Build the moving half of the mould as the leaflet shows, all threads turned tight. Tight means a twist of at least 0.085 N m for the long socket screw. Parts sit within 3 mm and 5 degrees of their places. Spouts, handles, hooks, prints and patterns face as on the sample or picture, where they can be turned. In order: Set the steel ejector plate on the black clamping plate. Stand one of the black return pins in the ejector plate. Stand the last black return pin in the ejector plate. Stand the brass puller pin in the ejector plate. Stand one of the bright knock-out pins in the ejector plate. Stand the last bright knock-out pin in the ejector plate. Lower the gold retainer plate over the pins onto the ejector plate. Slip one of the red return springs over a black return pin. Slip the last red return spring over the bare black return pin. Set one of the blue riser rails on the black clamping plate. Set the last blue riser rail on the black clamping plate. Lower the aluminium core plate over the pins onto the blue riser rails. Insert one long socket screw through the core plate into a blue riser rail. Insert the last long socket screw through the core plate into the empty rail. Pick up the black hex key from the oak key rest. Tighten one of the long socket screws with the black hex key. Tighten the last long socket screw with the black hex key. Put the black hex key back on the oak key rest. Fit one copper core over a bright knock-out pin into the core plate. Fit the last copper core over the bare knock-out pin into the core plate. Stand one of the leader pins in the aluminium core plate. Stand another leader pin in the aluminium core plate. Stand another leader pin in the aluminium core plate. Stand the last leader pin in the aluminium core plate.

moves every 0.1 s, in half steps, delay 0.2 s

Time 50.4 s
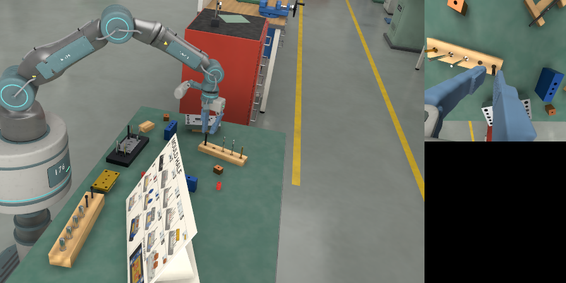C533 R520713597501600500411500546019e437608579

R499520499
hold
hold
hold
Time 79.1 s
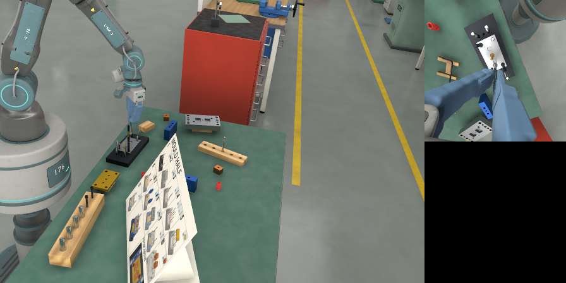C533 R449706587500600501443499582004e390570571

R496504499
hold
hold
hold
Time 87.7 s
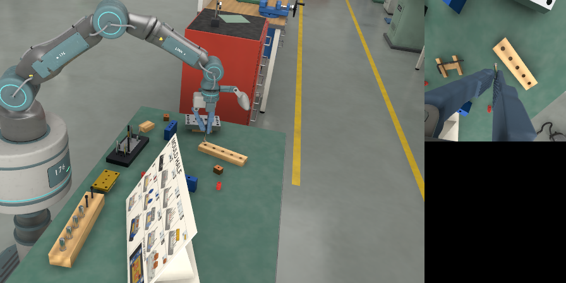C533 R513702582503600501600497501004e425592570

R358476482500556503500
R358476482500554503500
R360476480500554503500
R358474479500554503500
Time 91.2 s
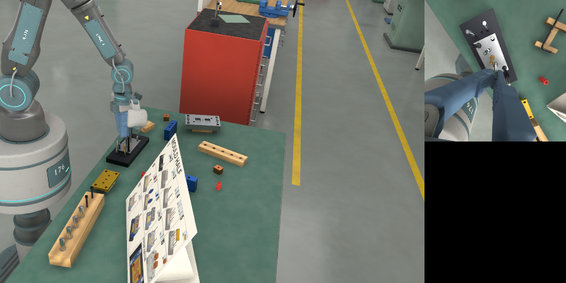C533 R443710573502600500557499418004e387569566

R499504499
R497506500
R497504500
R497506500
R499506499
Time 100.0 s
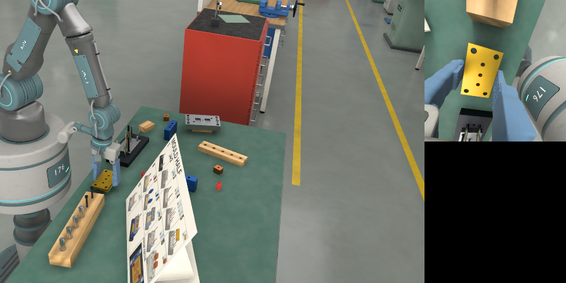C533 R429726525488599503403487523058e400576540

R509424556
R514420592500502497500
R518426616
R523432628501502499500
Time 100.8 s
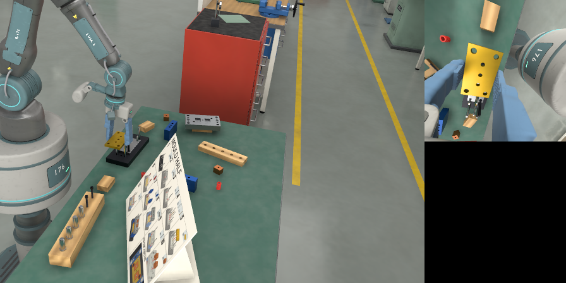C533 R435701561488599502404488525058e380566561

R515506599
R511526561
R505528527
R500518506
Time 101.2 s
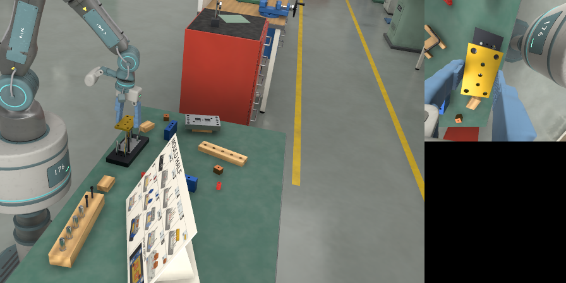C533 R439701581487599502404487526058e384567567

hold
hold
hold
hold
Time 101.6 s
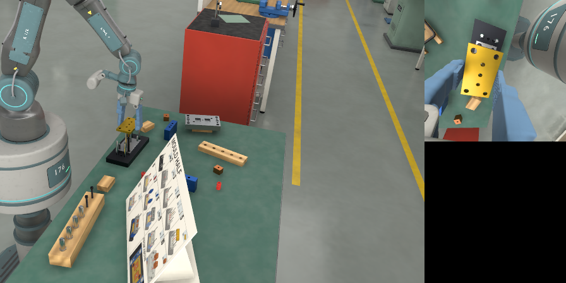C533 R439703582488599504404487526058e386568568

hold
R497496497
R499496496
R499496496
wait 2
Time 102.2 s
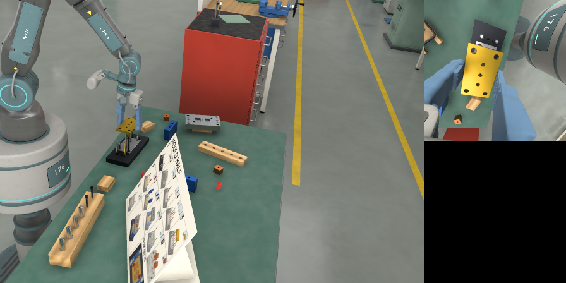C533 R439703582488599504404487526058e386568567

hold
R496498499500502497500
R494502497
R494504497499502499500
R497504497
R499504499
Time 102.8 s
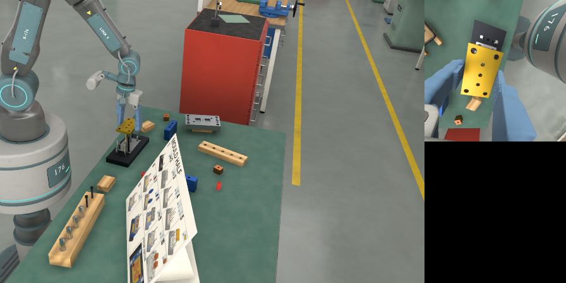C533 R438704581489599504404488527058e386568567

R499506499
R499508499
R499508499
R499508499
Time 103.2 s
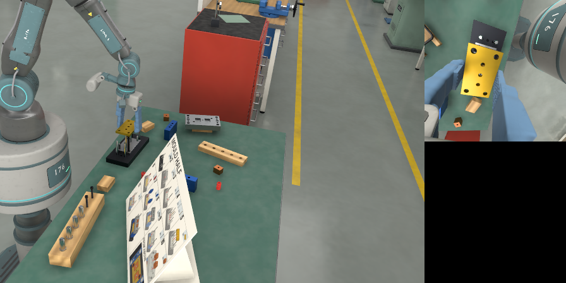C533 R439706581488599503405488527058e388569568

R497508500
R497508500
R499508499
R497508497
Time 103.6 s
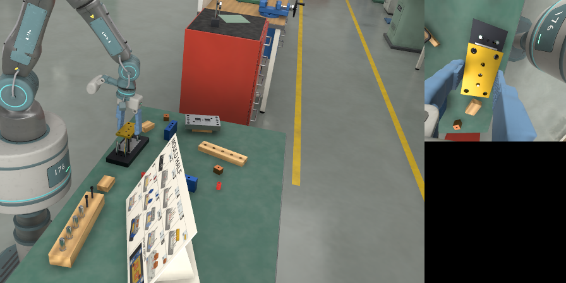C533 R439709581488599503405488527058e390570568

R497508497
R499506499
R499506499
R499508499
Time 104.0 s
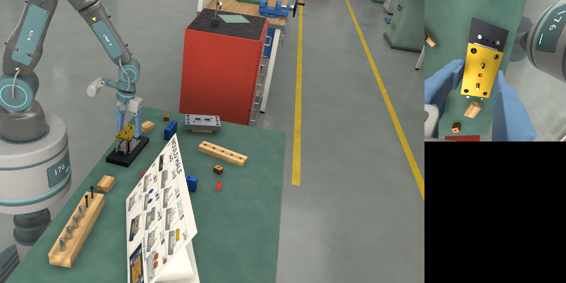C533 R439711581488599503405488527058e392571569

R497508500
R497508500
R499506499
R499508499
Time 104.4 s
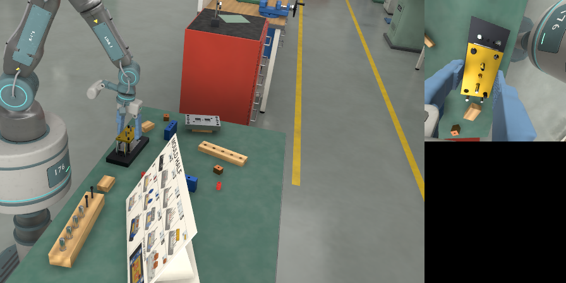C533 R439714581488599503405488527058e394572569

R499508499
R497508500
R499506499
R499506499
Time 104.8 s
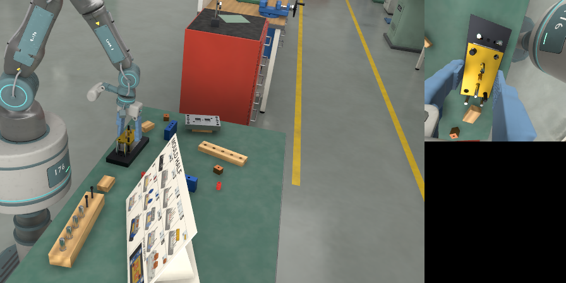C533 R439716581488599503405488527058e397573570

R499508499
R499508499
R499508499
R499508499
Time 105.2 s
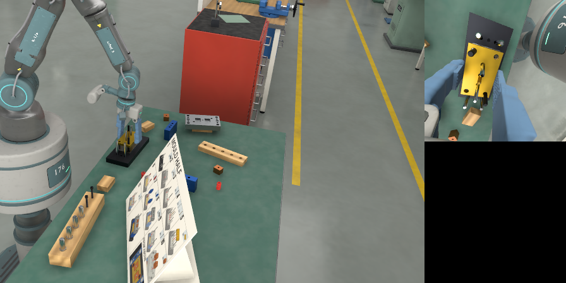C533 R439719581488599503404488527058e399574570

R499494499
hold
hold
hold
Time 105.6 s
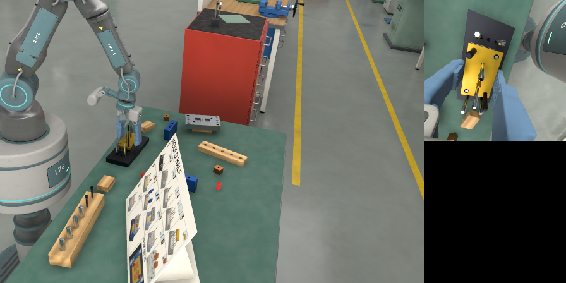C533 R439719581488599503405487527058e399574570

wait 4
R499498499
hold
R499500499
R497498497
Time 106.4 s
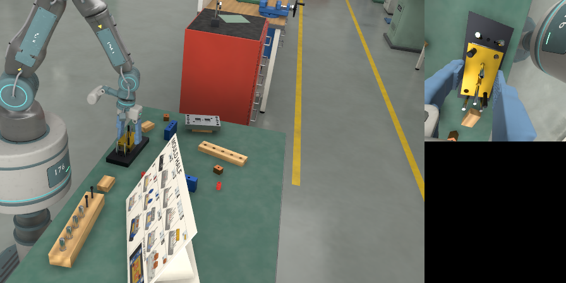C533 R439719581488599503404488527058e399574570

hold
R497496497
R499498496
hold
R500498497
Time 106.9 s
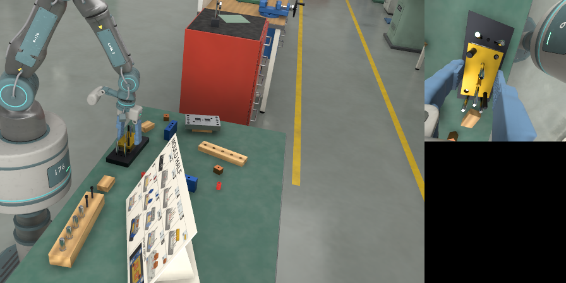C533 R439720581488599503404488527058e399574570

R501498499
hold
R500496500
R497496500
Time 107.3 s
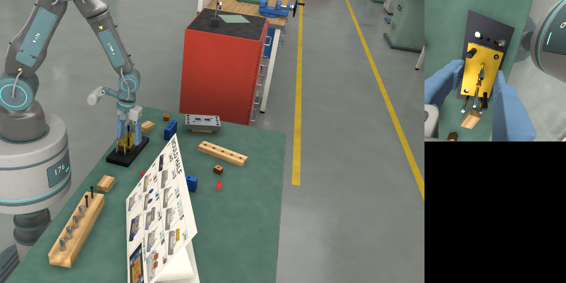C533 R439720581488599503404487527058e400574570

hold
R496496499
R497496497
R500498497
hold
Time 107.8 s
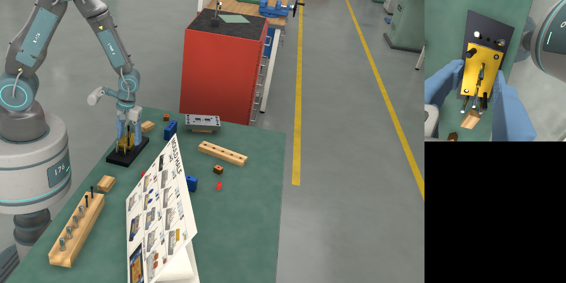C533 R438720582488599503404488527058e400574570

hold
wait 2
R499498499
R499502499
R499506499
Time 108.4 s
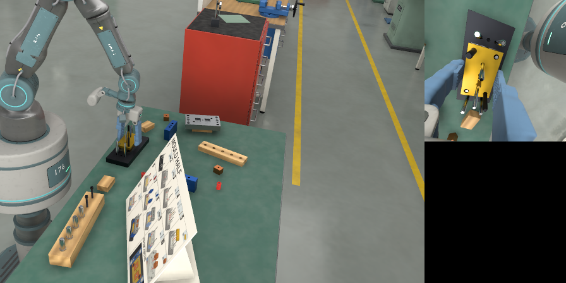C533 R439720581488599503404488527058e400574570

R499506499
R499506499
R499506499
R499506499
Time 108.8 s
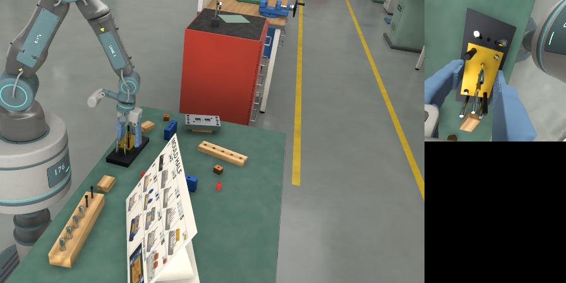C533 R439722581488599503404488527058e402575571

R499504499
hold
hold
R499496499
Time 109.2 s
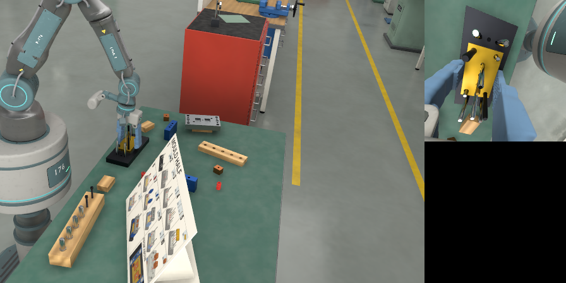C533 R439724581488599503404488527058e403576571

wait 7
R499498499500500500510
R499498499500500500506
hold
hold
hold
hold
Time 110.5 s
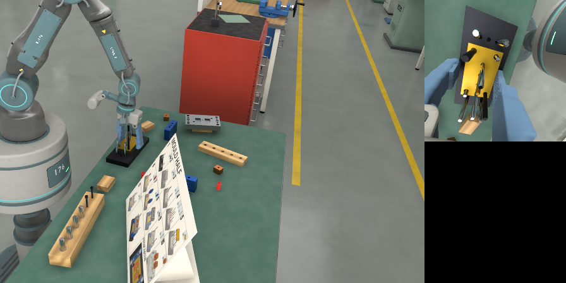C533 R439724581488599503404487527064e403576571

R499484499
R497466497
R496432499
R500406497500502500500
R518398490500506497500
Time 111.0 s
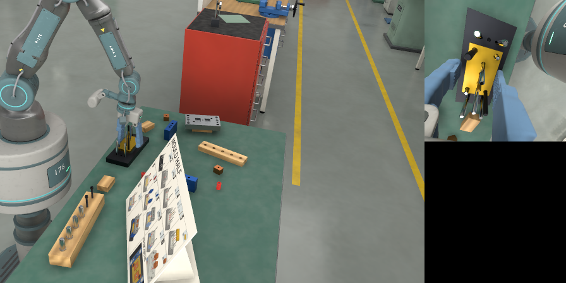C533 R439720581488599503404488527064e397573570

R541414478500514497464
R575456461499524499500
R604494448499532499500
R622522438497536497500
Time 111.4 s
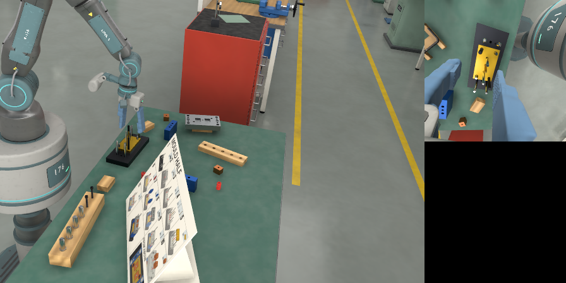C533 R444702579490599504406489533064e388569566

R625528435497538494500
R624530436496540493500
R627530436497540492500
R627530436496538493500
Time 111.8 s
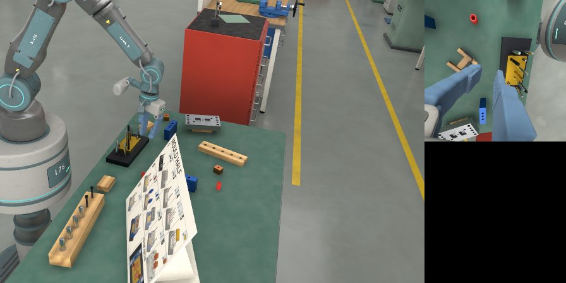C533 R468705567492600505417490556028e407578562

R628530435496538493500
R627532436496540493500
R628532435496540493500
R627532436494540494500
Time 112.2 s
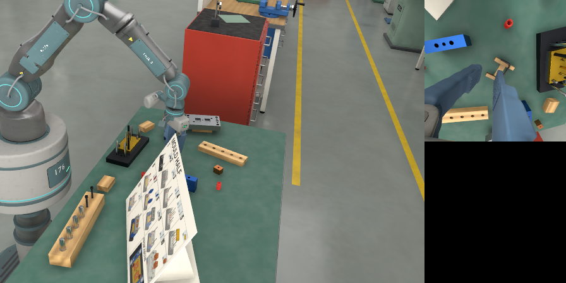C533 R494711554496600504435494576028e424591556

R625530435494538494500
R615528442494536494500
R600524449496530496500
R570516465496522496500
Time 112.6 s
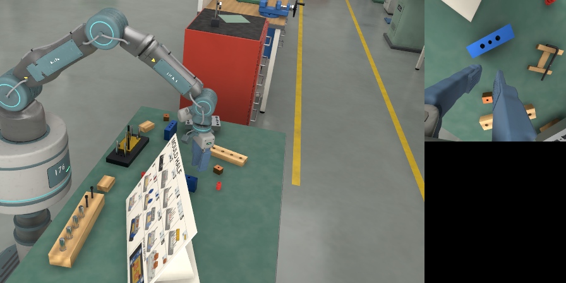C533 R520718541499600502458498591028e439610550

R542510477497514497500
R517502491
R506500497
R500498500500500497500
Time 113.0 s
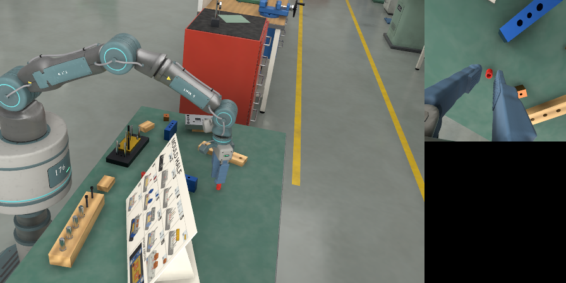C533 R533721535500600500471500596028e445621548

hold
R497498500
hold
R497504503
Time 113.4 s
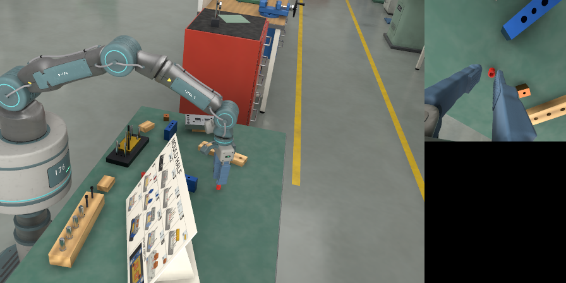C533 R533721535501600500471500596028e445621548

R497514503
R497526503
R497534500
R497532500
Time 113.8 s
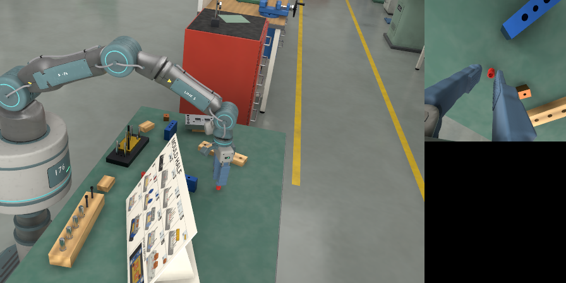C533 R533724535501600500471500596028e446622548

R497522500
R497508500
hold
hold
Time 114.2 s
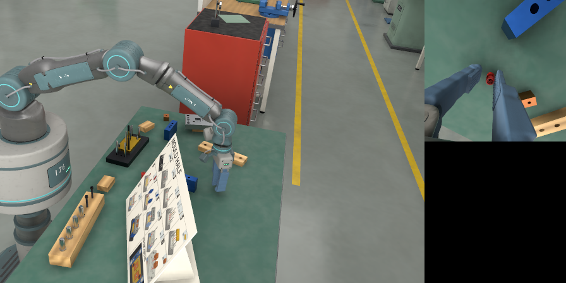C533 R533729535501600500471500596028e447625548

R499496499500500500472
hold
R497498500
hold
hold
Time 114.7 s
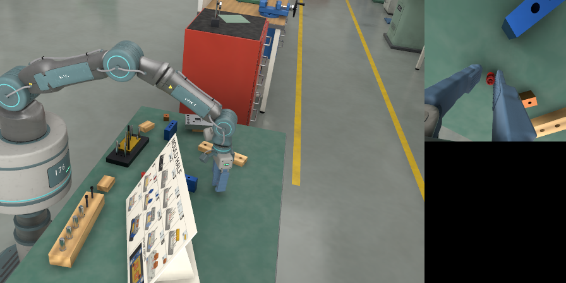C533 R533729535501600500471500596016e447625548

hold
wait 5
R497498503
hold
hold
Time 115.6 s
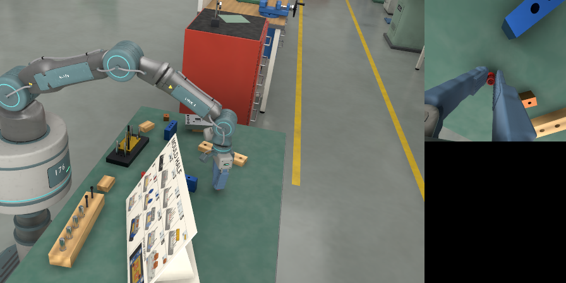C533 R533729535501600500471500596015e447625548

hold
R496490501500502500500
R490480504500504500500
R475474514500516500500
R454476527500532500500
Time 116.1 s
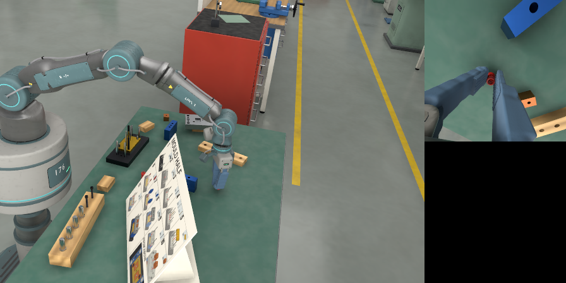C533 R533728536501600500472500596015e446623548

R426472548500550500500
R406466562500564500500
R392460571501574499500
R388460572503578500500
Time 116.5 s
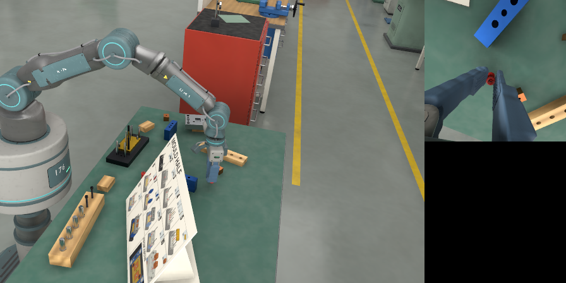C533 R522724542501600500498500600015e438608553

R386460571503580500500
R388460572503578503500
R388460572503578503500
R389460571501578501500
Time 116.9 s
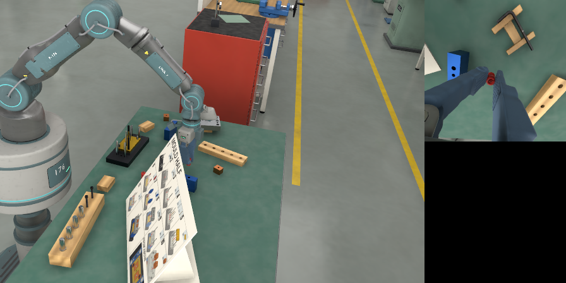C533 R500716557503600500550499587015e423590560

R390460569501578501500
R392460568503576500500
R395462568503574500500
R396464566500572500500
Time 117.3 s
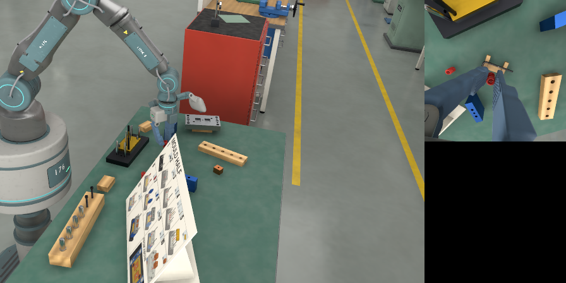C533 R478709571503600500588497548015e406577566

R402466563500570500500
R406466559501566501500
R421472549501554501500
R437480539501542501500
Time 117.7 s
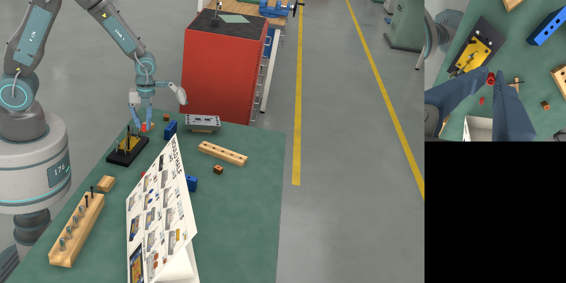C533 R458702584504600499600496500015e389569570

R462498524501528501500
R479510513501516501500
R493512504
hold
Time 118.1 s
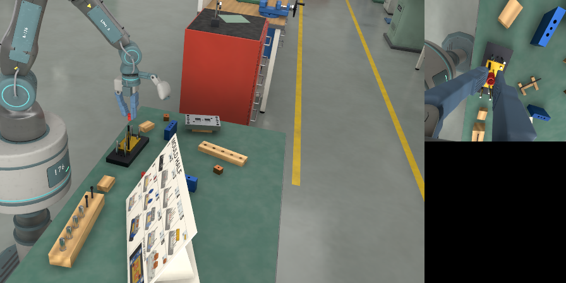C533 R446700591504600499596496473015e383568571

hold
hold
hold
hold
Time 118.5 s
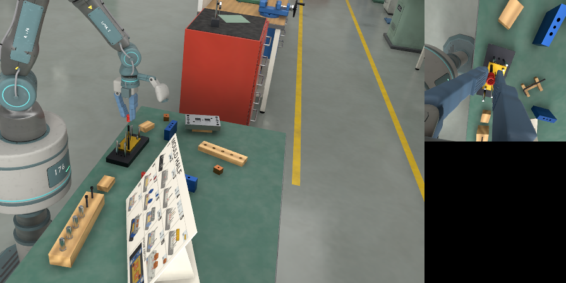C533 R446702591503600499596497472015e383568571

hold
R500496497
hold
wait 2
R496500499
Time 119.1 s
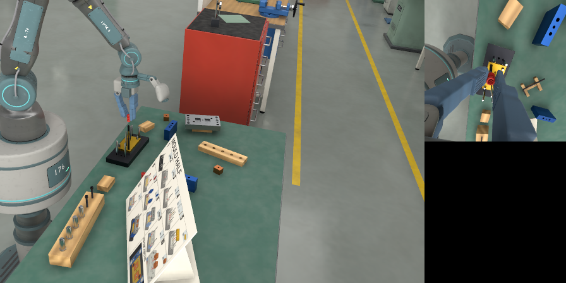C533 R446701591503600499596497472015e383568571

R496504499
R496506499500498500500
R497506497
R497506497500498500500
R497506497
